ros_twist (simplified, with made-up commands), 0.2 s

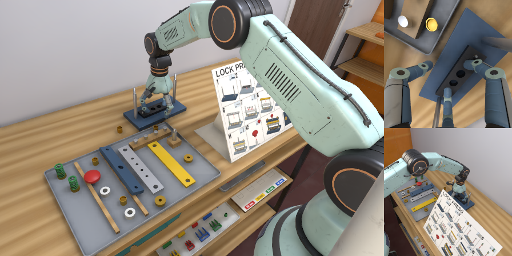R 639 -2 34, -2 0 -100, 100 6 -2, 69, tips 0 -42 147, 38 21 147, -38 21 147. Base. Camera -29 428 612, 57 -52 -64, -61 -79 9

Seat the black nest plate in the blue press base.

twist: {linear: {x: 0.000, y: 0.000, z: -0.002}, angular: {x: 0.00, y: 0.00, z: 0.00}}
gripper: {position: 0.054}
thumb: {thumb_x: 0.000, thumb_y: 0.000, thumb_z: 0.000}
index: {index_x: -0.007, index_y: 0.000, index_z: -0.004}
middle: {middle_x: 0.006, middle_y: -0.001, middle_z: -0.005}
cmd_vel: {linear: {x: 0.000, y: 0.000}, angular: {z: 0.00}}
